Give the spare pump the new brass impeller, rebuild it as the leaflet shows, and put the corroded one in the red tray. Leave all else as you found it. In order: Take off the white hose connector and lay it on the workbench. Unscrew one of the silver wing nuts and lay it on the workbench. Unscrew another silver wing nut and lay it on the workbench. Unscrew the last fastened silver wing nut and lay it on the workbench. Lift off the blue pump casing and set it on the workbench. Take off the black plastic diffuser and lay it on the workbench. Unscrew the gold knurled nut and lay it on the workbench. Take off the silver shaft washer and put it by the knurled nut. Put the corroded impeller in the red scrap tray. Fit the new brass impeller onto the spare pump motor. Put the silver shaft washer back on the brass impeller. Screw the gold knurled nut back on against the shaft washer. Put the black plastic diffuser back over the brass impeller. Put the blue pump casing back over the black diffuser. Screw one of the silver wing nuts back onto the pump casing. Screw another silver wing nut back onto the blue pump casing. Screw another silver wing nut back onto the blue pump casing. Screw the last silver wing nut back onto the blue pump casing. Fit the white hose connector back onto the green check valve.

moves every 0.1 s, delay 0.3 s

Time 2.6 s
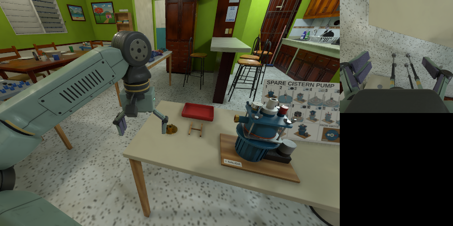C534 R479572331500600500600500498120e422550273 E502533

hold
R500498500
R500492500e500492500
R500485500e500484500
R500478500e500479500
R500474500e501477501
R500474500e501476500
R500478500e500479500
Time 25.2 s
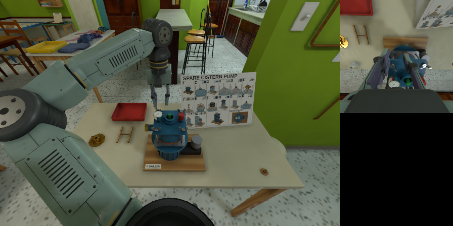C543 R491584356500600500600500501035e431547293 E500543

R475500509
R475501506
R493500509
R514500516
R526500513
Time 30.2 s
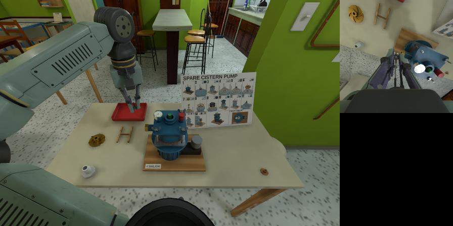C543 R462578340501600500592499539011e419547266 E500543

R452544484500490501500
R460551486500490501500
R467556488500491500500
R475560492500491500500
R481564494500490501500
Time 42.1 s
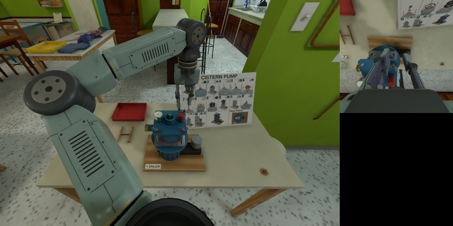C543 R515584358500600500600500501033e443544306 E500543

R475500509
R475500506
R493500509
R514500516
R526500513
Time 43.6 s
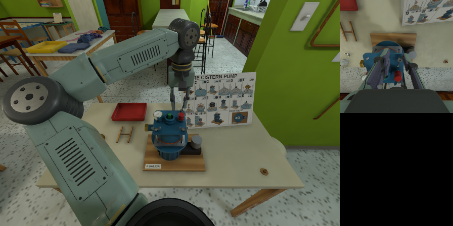C543 R507584354501600500600499501034e437545300 E500543

R525500503
R514499484
R503500470500502500496
R496500475500515500500
R492501489500525500490
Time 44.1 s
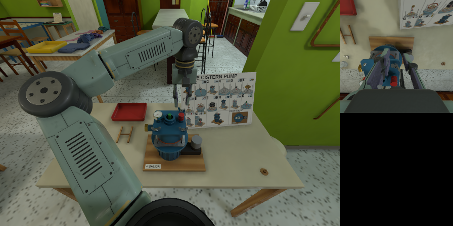C543 R514584358500600500600500501033e443543306 E500543

R494506498499519499500
R497510499499510500500
R500507499
R500502500500500500485
hold
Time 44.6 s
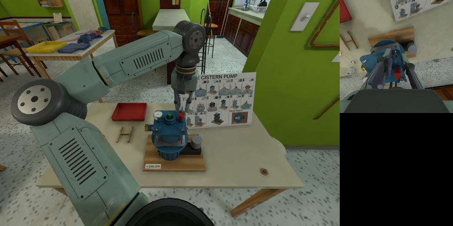C543 R513586350500600500597500475021e438548304 E500543

hold
hold
hold
hold
hold
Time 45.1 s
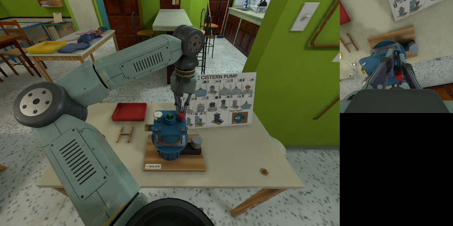C543 R512587350500600500596500473012e438548304 E500543

hold
hold
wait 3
R500499500500486500500
R500498500500471500500e501484492
R500497500500466500500
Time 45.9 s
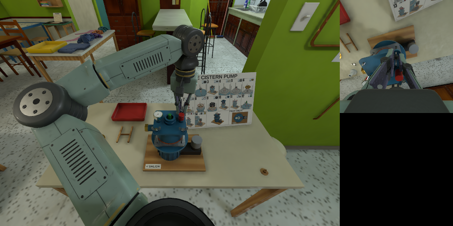C543 R512587350500600500596500474011e438548304 E500543

R499497500500468500500
R500499500500480500500
hold
R500500500500499500500
hold
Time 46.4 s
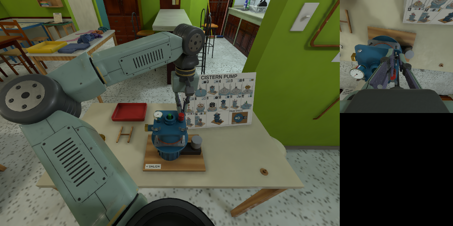C543 R512586350500600500597500523011e439541300 E500543

R500498500
R500489500
R499478499
R492471496500499500500
R482470493500497500500
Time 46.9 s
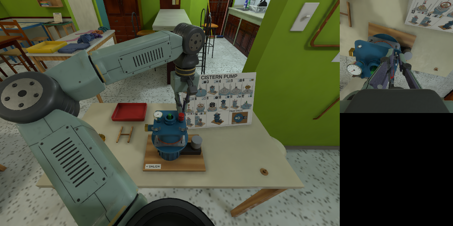C543 R512584350500600500597500525011e439540300 E500543

R463480486500494500500
R447493479499493500500e470504459
R439500476499492500500
R438503475499492500500
R438508475499492501500
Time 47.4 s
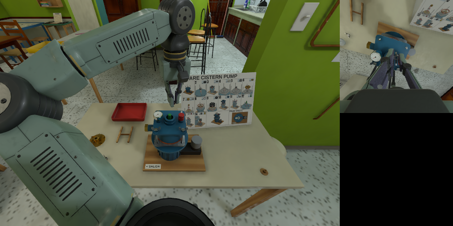C543 R497573344500600501595499532011e431538287 E500543

R439515476499492501500e477517448
R442524477499492501500e484509442
R445533478500491501500e487513444
R453541481500492501500e492512450
R459550484500492500500e495513456
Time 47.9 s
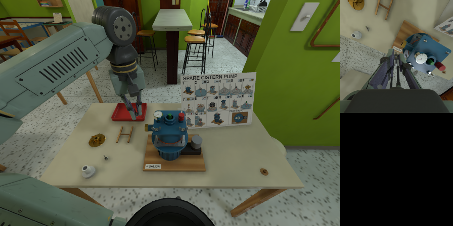C543 R465579330501600500588500547011e418547259 E500543

R468555487500492500500e495520467
R474559489500492500500
R481562492500492501500
R486564494500491501500
R492559497500492501500
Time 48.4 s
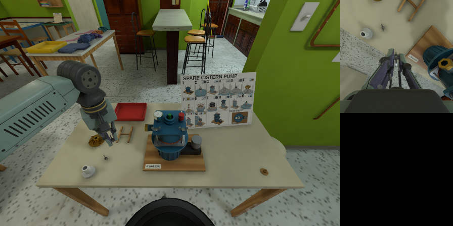C543 R444606322501600500580500560011e414557238 E500543

R495553498501493500500
R498542499501495500500
R499528500500497500500
R500521500500498501500
R500517500
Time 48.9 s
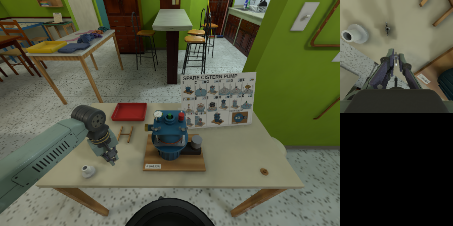C543 R439636320501600500571500570011e412572234 E500543

R501509500
hold
hold
R500500500500500499514
R500500500500500500512
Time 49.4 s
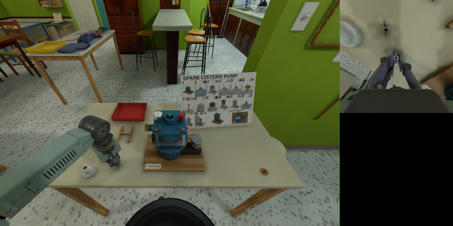C543 R439643320500600500570500571011e412575234 E500543

R500500500500500500500
R500500500
hold
hold
hold
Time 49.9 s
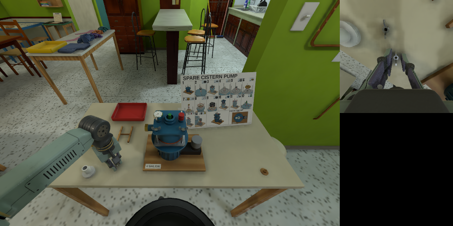C543 R439644320500600500570500571023e412575234 E500543

hold
R500490500
R500477500500498500504
R501460500500486500500
R502447500500473500500
R506438500500465500500
R510437499499462500500
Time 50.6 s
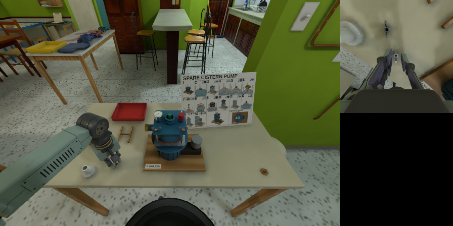C543 R439637320500600500568500574027e412570234 E500543

R516440499499462500500
R522441499500461500500
R530444498500461499504e512465507
R537449498500462499500e507479515
R544456498500462499500e502490525
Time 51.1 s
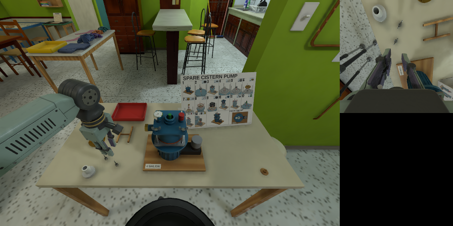C543 R445604320499600500508500600027e418548234 E500543

R546464497499464499500e499498532
R530479497499477499500e496508529
R510493499e493517520
Re492521516
R514496500500491500500e499504515
